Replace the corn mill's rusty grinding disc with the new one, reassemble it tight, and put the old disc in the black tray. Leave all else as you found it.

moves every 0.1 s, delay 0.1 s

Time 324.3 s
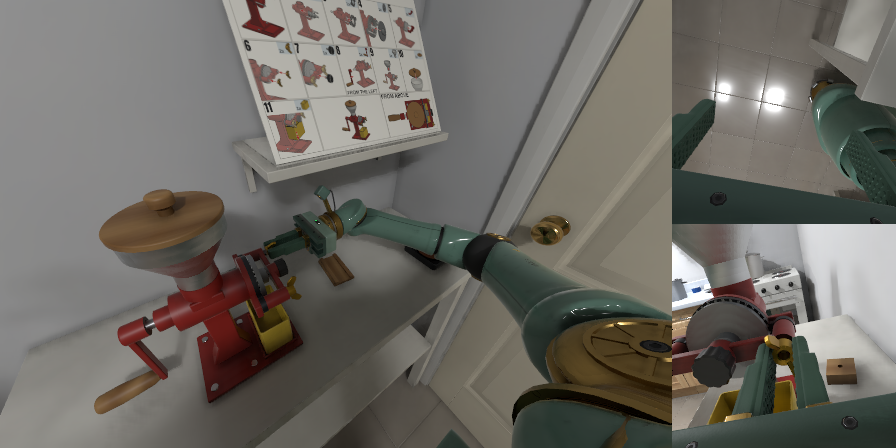C534 R468573334418499443443501582016e576573328 L374572209501600500582499557110e409495149 E466534

R498499498464500476500e500489504
R499499499456500470500
R499499499454500468500
R499500499453500468500
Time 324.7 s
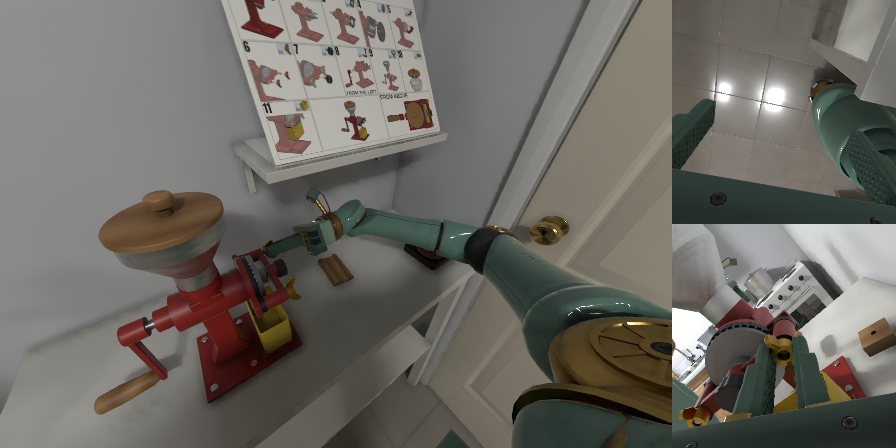C534 R468573334418499443458567561016e576569330 L374572209501600500582499557110e408495149 E466534

R498500499454500468500
R498500499454499468500
R499500499457499470500e499487505
R501500501473500481500
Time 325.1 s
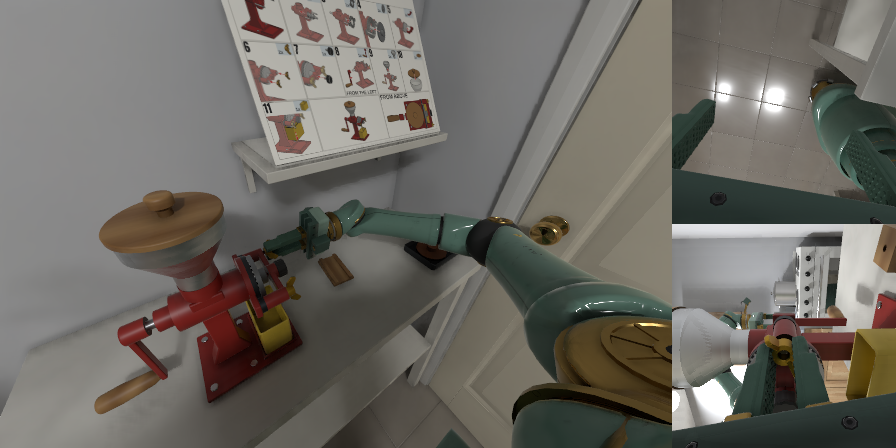C534 R468573334418499443492599509016e576566331 L374572209501600500582500557110e408495149 E466534

R503500502490500492500
R504500503
hold
hold
R503500503500500500515
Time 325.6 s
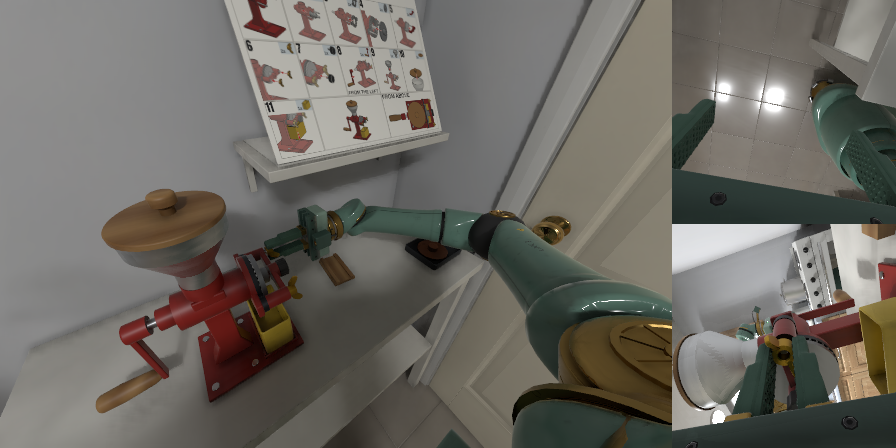C534 R468573334418499443504600493016e577563332 L374572209501600500582499557110e409495149 E466534

R503500503500500500514
hold
R501500500
R501500500
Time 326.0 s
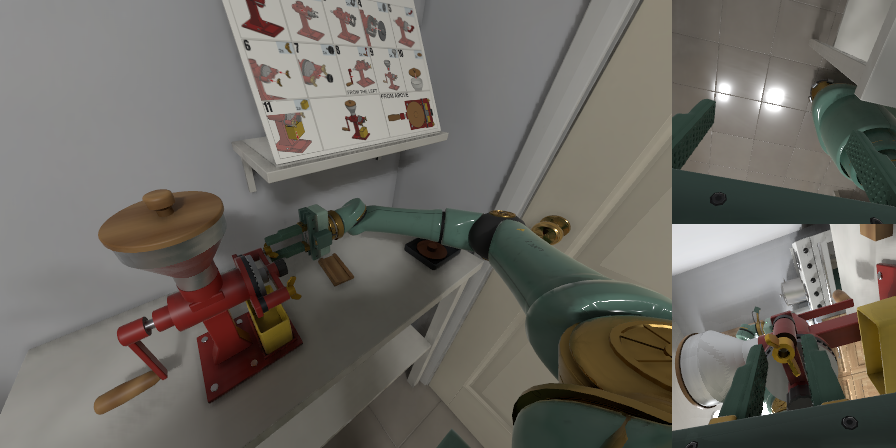C534 R469573334418499443504600493030e577563332 L374572209501600500582499557110e409495149 E466534

R509500505
R516502510500500500470
R514511505
R506519496
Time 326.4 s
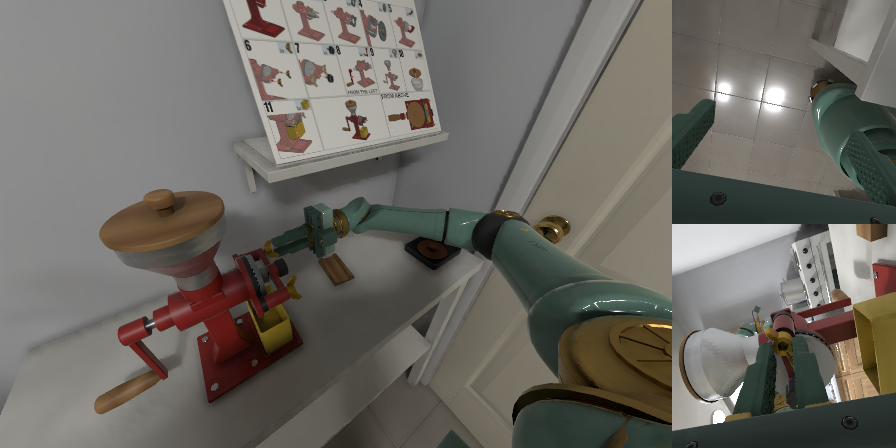C534 R473574337418499443504600493000e579563331 L374572209501600500582499557110e409495149 E466534

R497514487
R492504482501500501500
R496494484504500503500
R503488489505500503500
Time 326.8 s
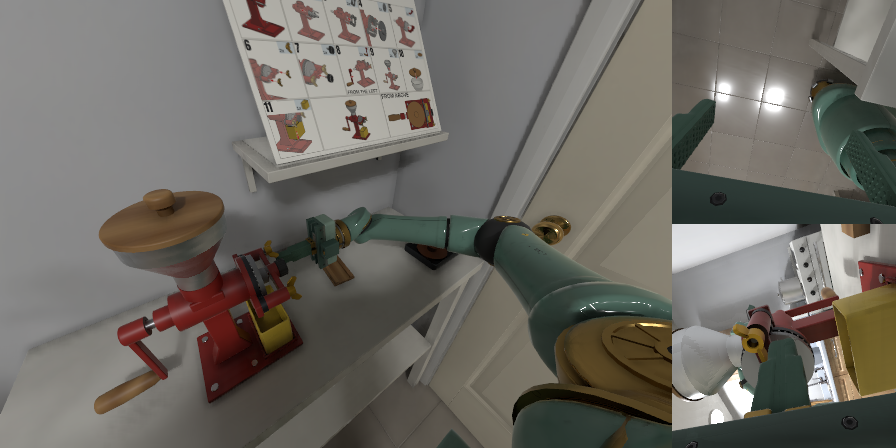C534 R472579332418499443504600493000e580565330 L374572209501600500582499557110e409495149 E466534

R504481494505500503500
R502475498505500504500
R498476503506500505500
R495483508506500504500
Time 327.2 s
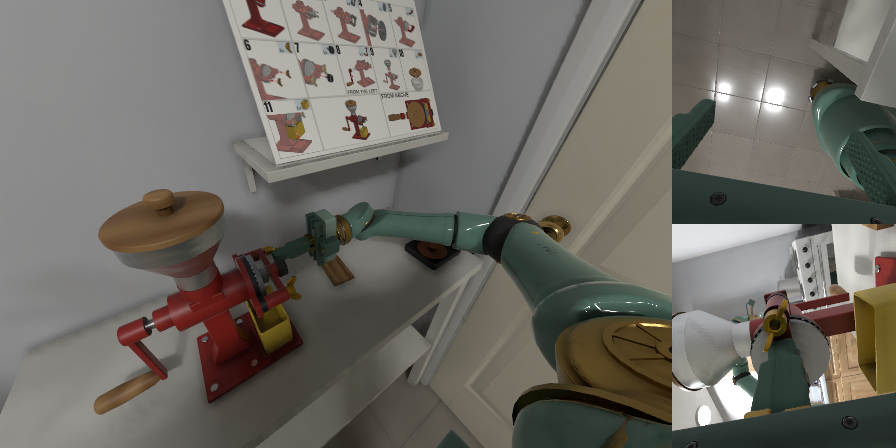C534 R473572329418500443499600501000e583563330 L374572209501600500582499557110e409495149 E466534

R490490515505500504500
R486495520505500504500
R487502518505500504500
R490509513505500504500
